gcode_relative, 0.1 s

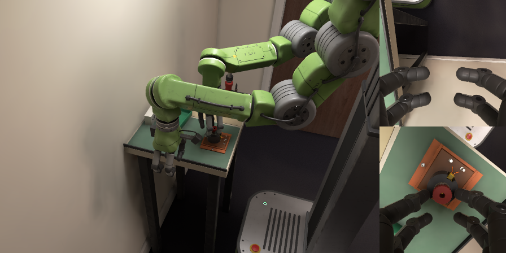R 388 89 64, 0 0 -100, -59 80 0, 31, tips 18 -24 146, 18 23 147, -18 23 146, -18 -23 146. L 435 325 100, 0 0 -100, -4 100 0, 31, tips 18 23 131, 18 -23 131, -18 -22 130, -18 23 130. Base. Camera 168 885 761, 27 -72 -64, -94 -34 0

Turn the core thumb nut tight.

T1 G91 G1 X-4.4 Y1.4 Z-0.4 A0.1 B0.0 C12.6 S31.1
T2 G91 G1 X0.0 Y0.0 Z0.0 A0.0 B0.0 C0.0 S30.4
